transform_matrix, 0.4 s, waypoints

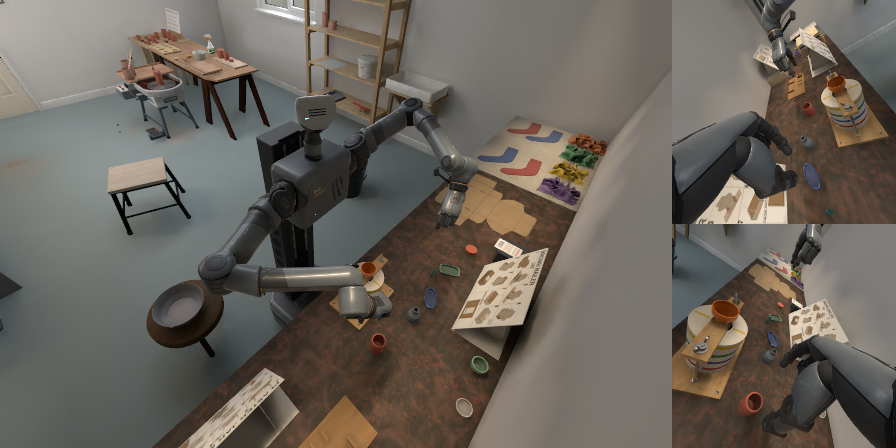R 510 -222 1022, -1 1 -100, 35 94 1, 48, tips 16 2 124, 27 90 125, 6 43 75, -13 40 67. L 512 220 1097, 1 0 -100, -34 94 0, 11, tips 17 -27 123, 25 -66 125, 6 -44 75, -13 -40 66. Base. Camera 659 -635 1859, -42 55 -72, 77 64 4
right matrix: -0.938 0.347 -0.009 0.510 0.347 0.938 0.009 -0.222 0.011 0.005 -1.000 1.022; gripper: 0.048; thumb: 0.016 0.002 0.124; index: 0.027 0.090 0.125; middle: 0.006 0.043 0.075; ring: -0.013 0.040 0.067
left matrix: -0.940 -0.341 0.009 0.512 -0.341 0.940 0.000 0.220 -0.008 -0.003 -1.000 1.097; gripper: 0.011; thumb: 0.017 -0.027 0.123; index: 0.025 -0.066 0.125; middle: 0.006 -0.044 0.075; ring: -0.013 -0.040 0.066
base: 0.000 0.000 0.000

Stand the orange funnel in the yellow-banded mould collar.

done
